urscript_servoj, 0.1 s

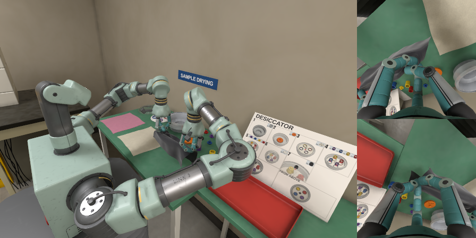R joints 107 29 -79 101 -121 133 116, 456 -118 160, 1 0 -100, -1 100 0, 4, tips 0 3 144, 10 6 140, -12 10 144. L joints 107 28 -79 101 -121 133 118, 455 111 160, 1 0 -100, -1 100 0, 8, tips 0 -21 132, 9 0 139, -6 2 137. Torso joints 247. Base. Camera -6 -549 616, 59 68 -44, 76 -65 3
servoj([1.8710, 0.5074, -1.3827, 1.7656, -2.1063, 2.3223, 2.0306]) # right
rq_move(247) # right
set_thumb([0.000, 0.003, 0.144]) # right
set_index([0.010, 0.006, 0.140]) # right
set_middle([-0.012, 0.010, 0.144]) # right
servoj([1.8651, 0.4900, -1.3734, 1.7618, -2.1118, 2.3282, 2.0587]) # left
rq_move(240) # left
set_thumb([0.000, -0.021, 0.132]) # left
set_index([0.009, 0.000, 0.139]) # left
set_middle([-0.006, 0.002, 0.137]) # left
set_torso([0.247])
set_base([0.000, 0.000, 0.0000])

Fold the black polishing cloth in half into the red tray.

servoj([1.8740, 0.5066, -1.3847, 1.7576, -2.1080, 2.3204, 2.0243]) # right
rq_move(232) # right
set_thumb([0.000, 0.023, 0.129]) # right
set_index([-0.003, -0.002, 0.132]) # right
set_middle([0.015, -0.008, 0.125]) # right
servoj([1.8714, 0.4870, -1.3787, 1.7518, -2.1130, 2.3277, 2.0467]) # left
rq_move(246) # left
set_thumb([0.000, -0.020, 0.133]) # left
set_index([-0.006, 0.003, 0.130]) # left
set_middle([0.005, 0.003, 0.131]) # left
